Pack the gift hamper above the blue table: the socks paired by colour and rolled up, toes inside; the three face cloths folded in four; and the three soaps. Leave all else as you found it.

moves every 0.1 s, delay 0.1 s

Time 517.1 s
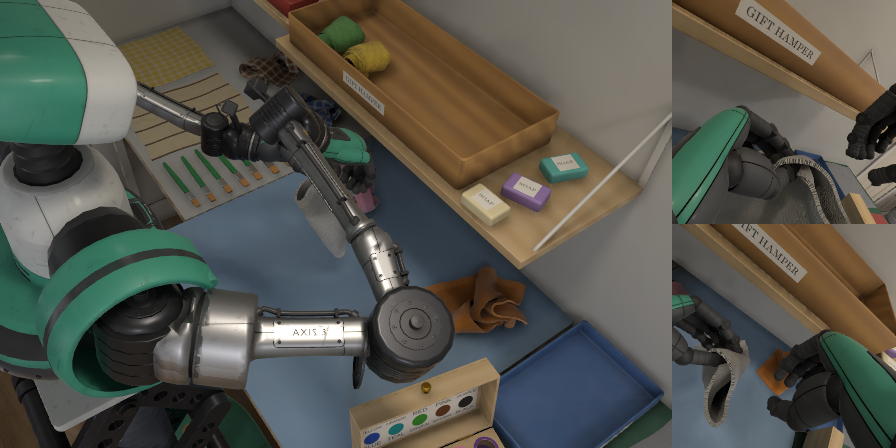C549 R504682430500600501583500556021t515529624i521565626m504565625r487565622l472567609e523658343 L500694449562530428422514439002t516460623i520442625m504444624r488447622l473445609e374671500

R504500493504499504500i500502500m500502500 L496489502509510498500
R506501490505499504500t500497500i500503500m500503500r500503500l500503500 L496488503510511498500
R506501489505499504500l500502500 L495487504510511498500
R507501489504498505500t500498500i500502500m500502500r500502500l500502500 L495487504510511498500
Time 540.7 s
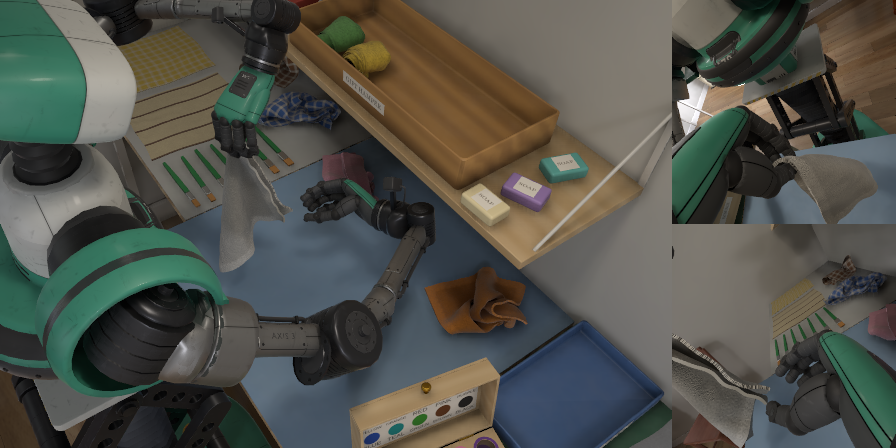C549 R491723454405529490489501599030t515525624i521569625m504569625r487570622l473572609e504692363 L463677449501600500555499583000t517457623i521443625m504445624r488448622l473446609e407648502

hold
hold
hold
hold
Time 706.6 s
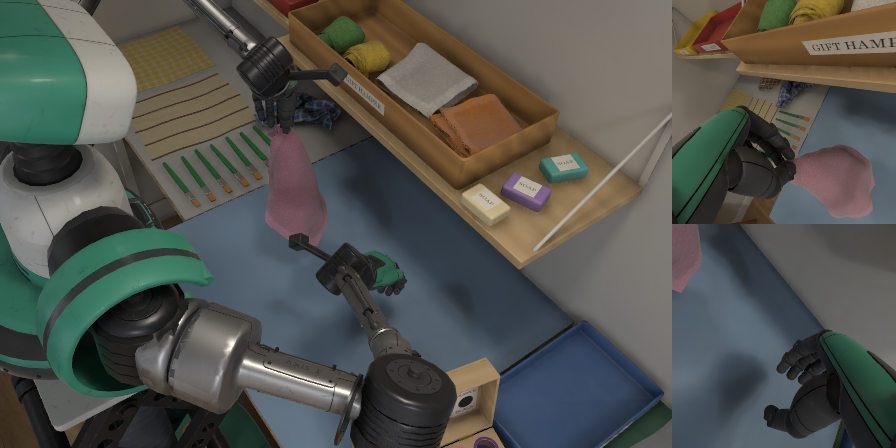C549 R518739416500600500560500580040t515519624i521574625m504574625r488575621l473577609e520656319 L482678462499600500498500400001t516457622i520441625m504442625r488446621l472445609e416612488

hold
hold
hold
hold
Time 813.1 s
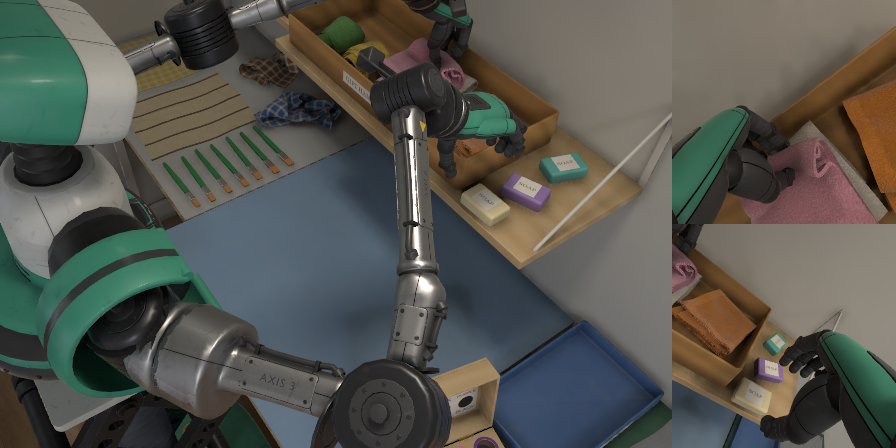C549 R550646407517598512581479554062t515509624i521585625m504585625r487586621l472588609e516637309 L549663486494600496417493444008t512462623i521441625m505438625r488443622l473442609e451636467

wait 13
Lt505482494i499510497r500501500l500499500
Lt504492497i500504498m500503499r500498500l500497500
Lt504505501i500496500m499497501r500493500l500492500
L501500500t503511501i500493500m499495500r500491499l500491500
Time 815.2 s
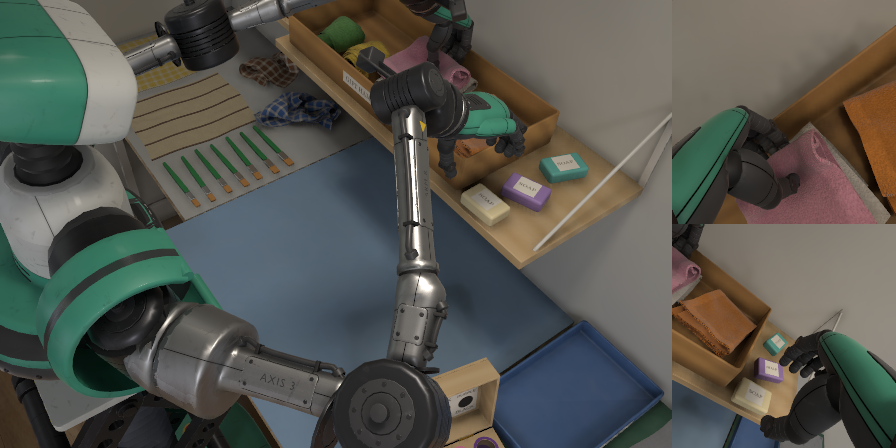C549 R550646407517598512581479554062t515509624i521585625m504585625r487586621l472588609e516637309 L550663486495600497417494444026t515474624i521433625m504433625r488433621l473431609e450637467

L502495502501500498500t501506500i500498500m500498500r500498500l500497500
L502494501501500498500i500499500
L502495501501500498500i500499500r500498500l500498500
L502495502501500498500t499498500i500499500m500499500
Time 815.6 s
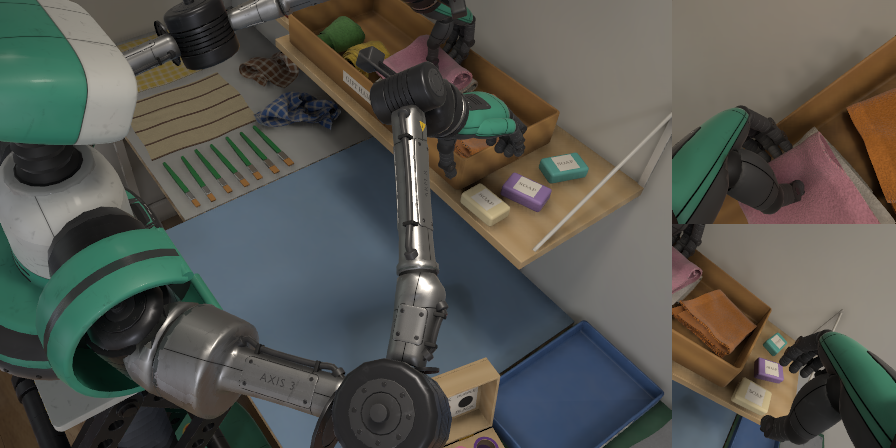C549 R550646407517598512581479554062t515509624i521585625m504585625r487586621l472588609e516637309 L551661487498600498417497444035t516481624i521430625m504430625r488430621l473428609e450636467

L502494502501500498500m500499500l500499500
L502494502502500498500t499497500i500499500m500499500
L502494501502500498500t500499500i500499500m500498500r500499500l500499500
L502493501501500498500i500499500m500499500l500499500e498494500
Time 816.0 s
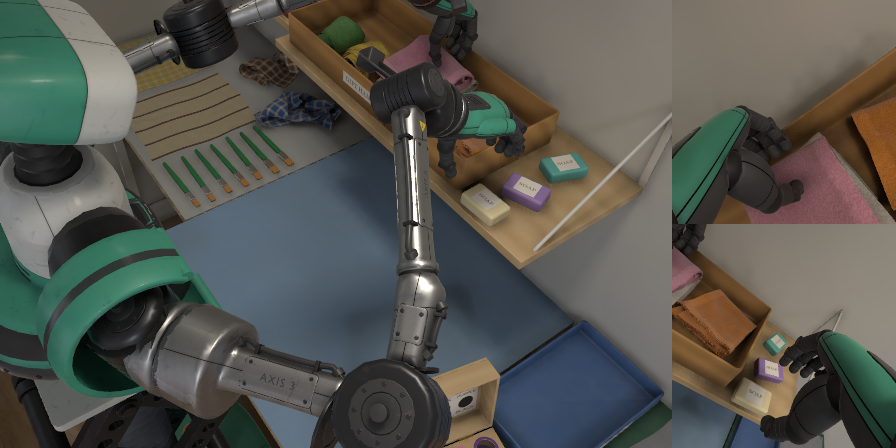C549 R549646407517598512581479554062t515509624i521585625m504585625r487586621l472588609e516637309 L552660487500600500417500444034t515478624i521429625m504429625r488429621l473427609e450636467

L501492501501500498500t500501500i500499500m500499500r500499500l500498500
L501491502502500498500i500499500r500499500
L500492501502500498500t500502500i500498500m500498500r500498500l500498500
L500491500501500498500
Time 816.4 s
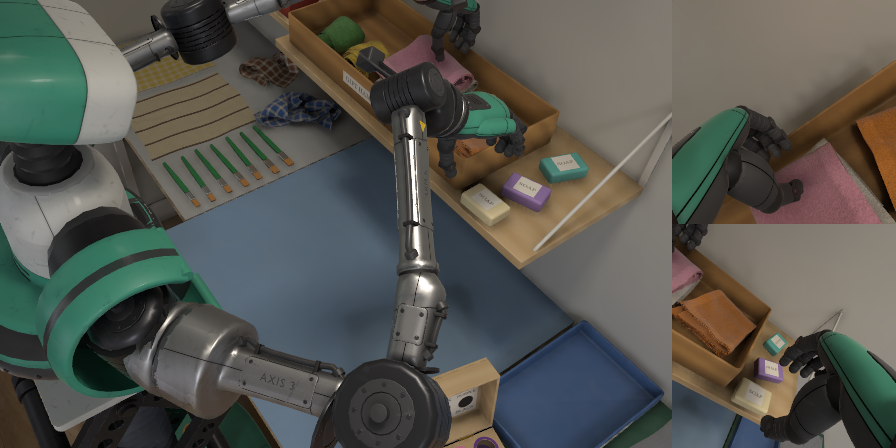C549 R549646407517598512581479554062t515509624i521585625m504585625r487586621l472588609e516637309 L553656488504600503417504444036t515479624i521428625m504428625r488427621l473425609e449634468

L499490499501500498500t500503500i500497500m500497500r500497500l500498500
L498488497501500498500l500498500
L496488497501500498500t500503500i500497500m500497500r500497500l500497500
L495487497501500498500
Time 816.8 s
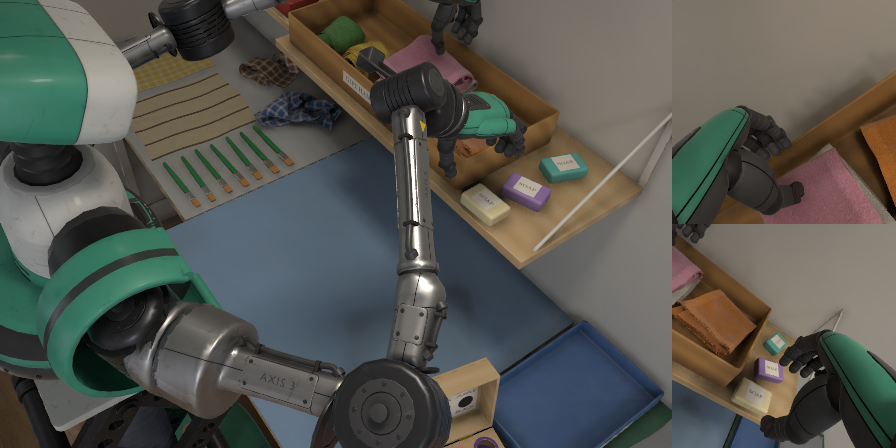C549 R550646407517598512581479554062t515509624i521585625m504585625r487586621l472588609e516637309 L553652488506600504418507444041t515481624i521425625m504425625r487424621l473423609e449633469

L494488497502500498500t500502500i500498500m500498500r500498500l500498500
L493488496502500498500
L490488495501500498500t500502500i500499500m500499500r500499500l500498500
L486488494501500497500r500499500l500499500
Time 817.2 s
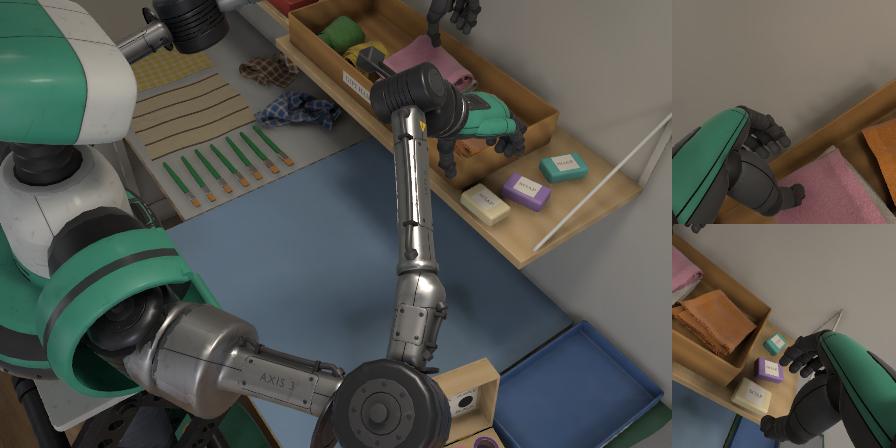C549 R550646407517598512581479554062t515509624i521585625m504585625r487586621l472588609e516637309 L551647487509599507418511444046t515483624i521423625m504422625r487422621l472420609e446632472

L482488493501500497500i500499500m500499500r500499500l500499500
L479489492501501498500t500501500r500499500
L480490491501501499500i500499500m500499500r500499500l500499500
L483492493501500499500
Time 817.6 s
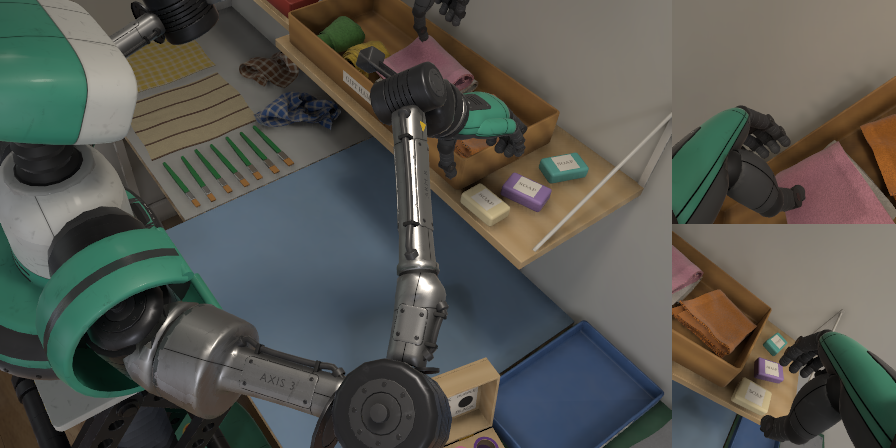C549 R549646408517598512581479554062t515509624i521585625m504585625r487586621l472588609e516637309 L543641483514599509418516445048t515485624i521422625m504421626r487421621l472419609e439632481

L489495495
hold
hold
hold
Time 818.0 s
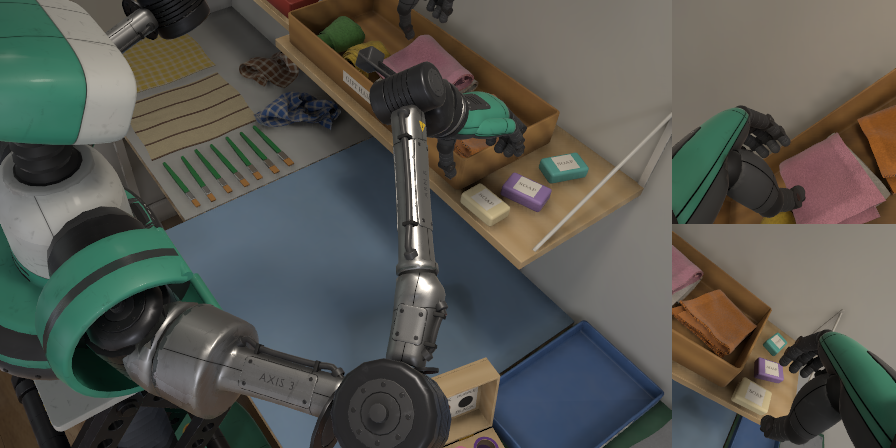C549 R549646407517598512581479554062t515509624i521585625m504585625r487586621l472588609e516637309 L539640482515598510419518445049t515485624i521421625m504421626r487420621l472418609e437632483

R506500504499501500500t500499500i500501500m500501500r500501500l500501500 L494498501e495497504
R513500507498502501500t500497500i500502500m500503500r500502500l500502500 L487496502501500499500e488498510
R520500512498503502500 L480494504501500498500
R525501516497505502500i500502500r500502500l500501500 L475494504501500498500
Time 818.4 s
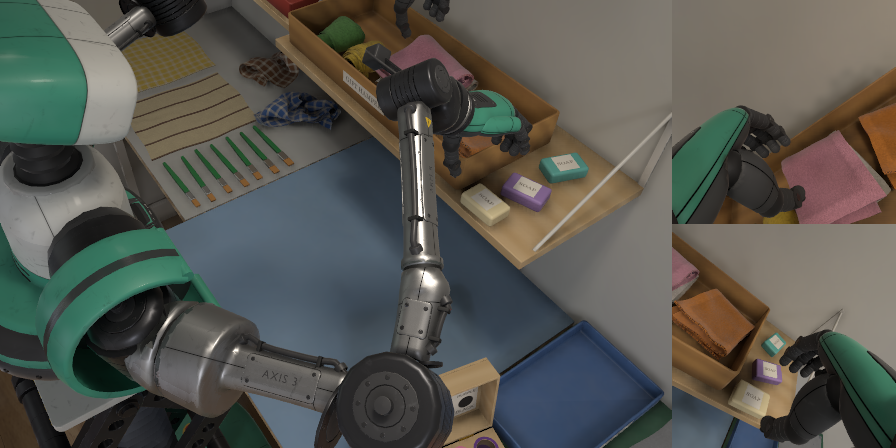C549 R553646409516598509583481553065t515507624i521587625m504587625r487587621l472590609e517636314 L536639482515598511419519445049t515485624i521421625m504421626r487420621l472418609e433632487

R528502517497505501500t500498500i500502500m500502500r500502500l500501500 L472494504501500498500
R528502516496505501500t500498500i500502500m500502500r500502500l500502499 L472496504501500498500
R528503515496505501500t500497500i500502500m500502500r500502500l500502499 L472497504501500498500
R527503516497506501500i500502500m500502500r500502500l500503499 L471498503502501499500
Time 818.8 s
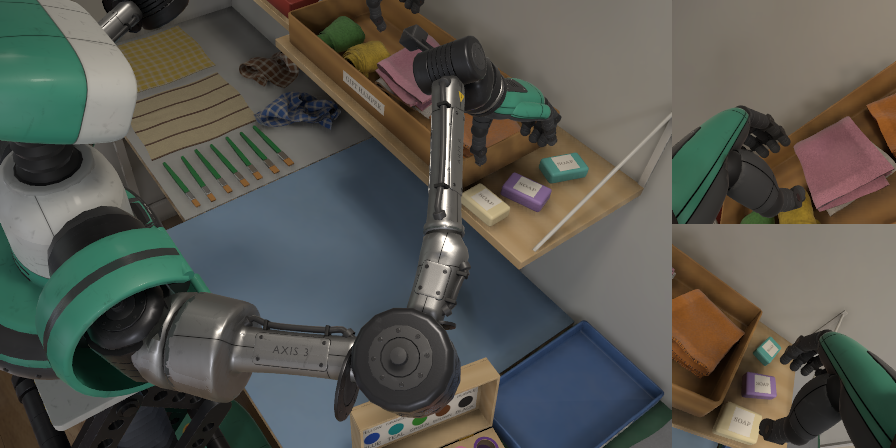C549 R565647416514599503587487548069t515505624i521589625m504589625r487589621l473590609e521634326 L524637484519597513420523445049t515485624i521421625m504421626r487420621l472418609e423634494

R528505516498506501500i500502500m500502500r500502500 L470498503502501498500
R528507517498506501500t500498500i500502500m500502500r500502500l499504499e502494530 L469499503502500497500
R529509517497506500500 L469501504502500497500e472504512
R528509517497506500500t500498500i500502500m500502500r500502500l500502499 L469502504501500498500e470503511
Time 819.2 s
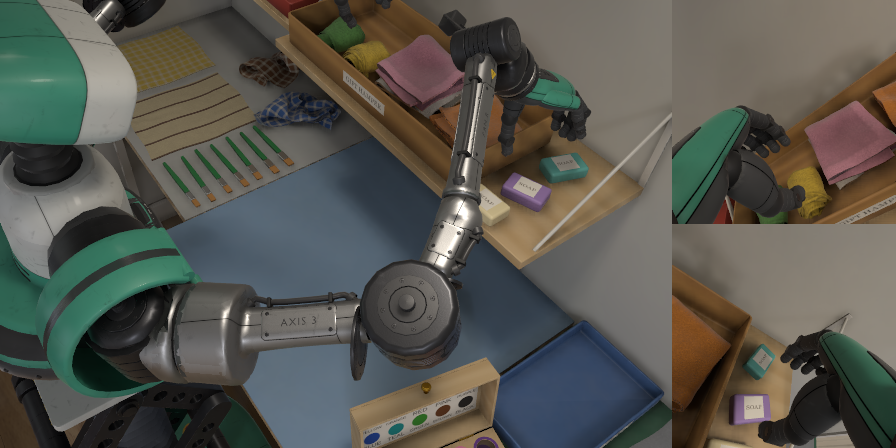C549 R576650423511599498591491541074t515502624i521591625m504591625r487592621l472593608e521632339 L512636485523596516420528446049t515485624i521421625m504421626r487420621l472418609e411637500

R525511515498507500500 L470501503501500498500
R522512513498506500500 L472501502502500497500
R516511508499505500500 L475501502502500497500
R510509505499503500500l499503499 L477502501502500498500
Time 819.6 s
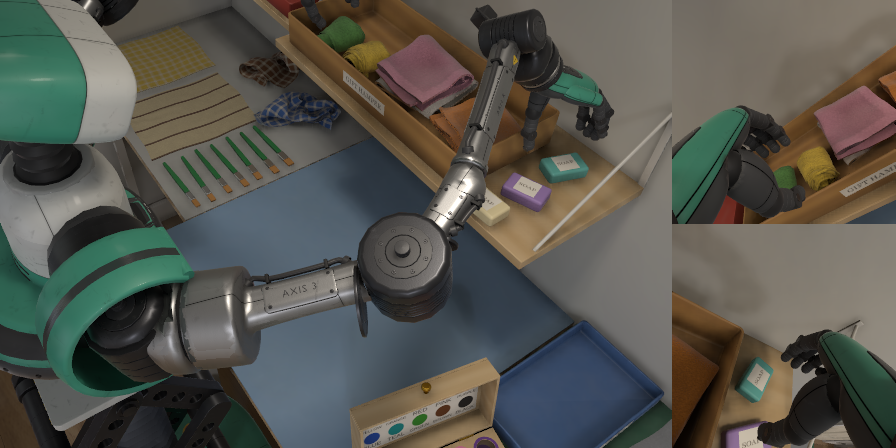C549 R586655429509599493594493533077t515501624i521593625m504593625r487593621l473592608e521632351 L500637487528594519422534447049t515485624i521421625m504421626r487420621l472418609e399639503

R507508503499502500500 L479502500501500498500
R506508502 L480502500501500498500
R505508501 L481502501501500498500
R505508501 L482503501502500498500
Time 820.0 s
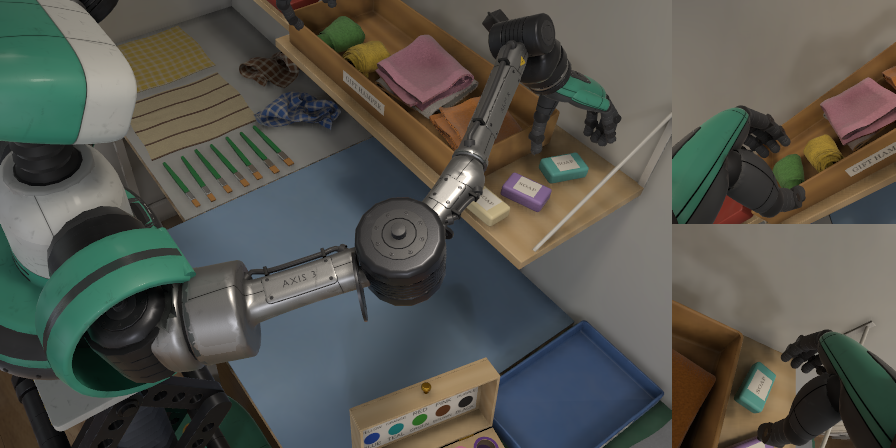C549 R589659430509599492595494531077t515501624i521593625m504593625r487593621l472595607e520634354 L491638487531593521423538448049t515485624i521421625m504421626r487420621l472418609e390641504

R504508501500501500500 L484504501
R503507501 L485504500501500498500
R502507501 L486504499501501498500
R502506500 L487504499501501498500
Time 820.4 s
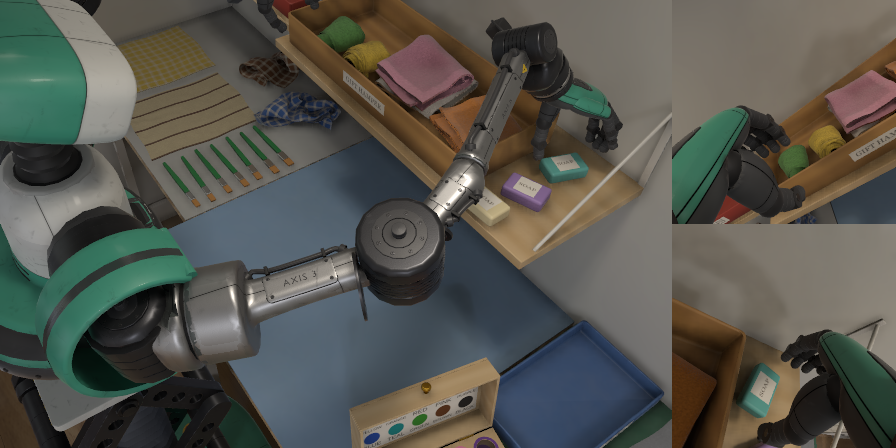C549 R591662430509599491595494530077t515501624i521593625m504593625r487593621l472595607e520635355 L484639487534591523425541449049t515485624i521421625m504421626r487420621l472418609e382642504

R501505500500501501500 L490503500501500498500
R501503500 L494502500
hold
R500500500
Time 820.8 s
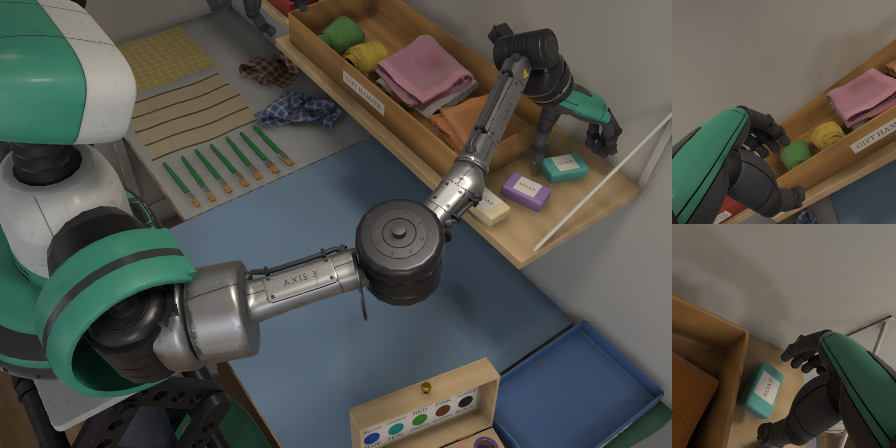C549 R591664430508599491596495529077t515501624i521593625m504593625r487593621l472595607e520636356 L481640487536590524425544450049t515485624i521421625m504421626r487420621l472418609e378643504

L500500500
hold
hold
R500500501
R501502502500501500500
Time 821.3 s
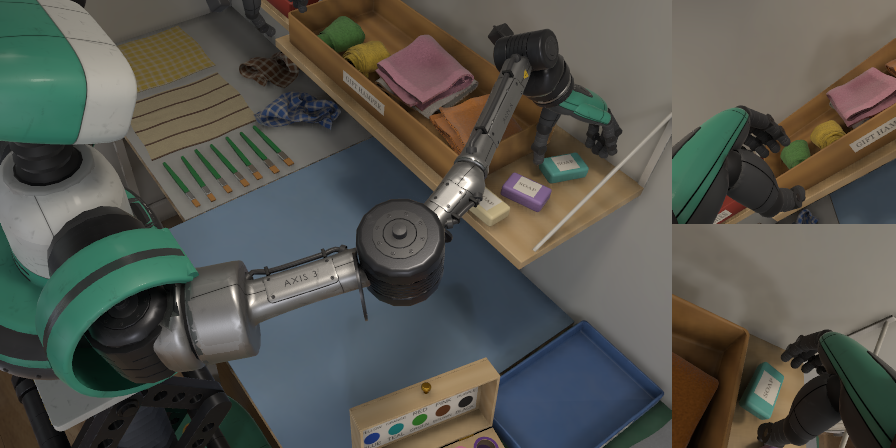C549 R591664430508599491596495529077t515501624i521593625m504593625r487593621l472595607e520636356 L481640487536590524425543450049t515485624i521421625m504421626r487420621l472418609e378643504

R502505502
R502506502500502499500
R502507501
R501508501501501500500
